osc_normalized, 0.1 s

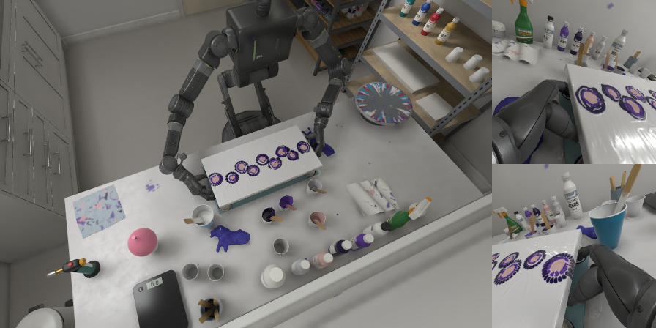R 519 -462 45, 11 82 -57, 99 -13 1, 90, tips 16 -4 125, 24 101 125, 7 101 126, -10 40 66, -22 39 60. L 525 15 46, 9 -81 -57, -100 -10 -1, 89, tips 16 3 125, 23 -101 125, 6 -101 126, -10 -40 66, -22 -39 60. Base. Camera 981 -500 1097, -43 18 -89, 40 92 0

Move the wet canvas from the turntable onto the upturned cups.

[0.000, 0.001, -0.024, 0.000, 0.000, 0.000, -0.87, 0.000, 0.000, 0.000, 0.000, 0.000, 0.000, 0.000, 0.000, 0.000, 0.000, 0.000, 0.000, 0.000, 0.000, 0.000, 0.001, 0.000, -0.025, 0.000, 0.000, 0.000, -0.87, 0.000, 0.000, 0.000, -0.003, -0.002, 0.008, 0.000, 0.000, 0.000, 0.000, 0.000, 0.000, 0.000, 0.000, 0.000, 0.000, 0.000, 0.000]
